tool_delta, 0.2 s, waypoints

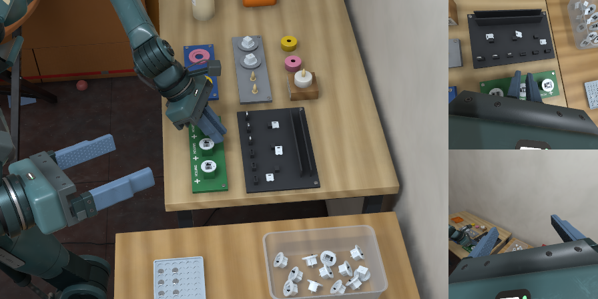R -139 666 578, 86 7 51, 50 -37 -78, 110. L -43 1085 1011, 54 83 -16, -28 0 -96, 12. Base. Camera 1946, -2 75 67, 100 3 0

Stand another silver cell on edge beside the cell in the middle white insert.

R500500500 L512492507480501528500 B500500500
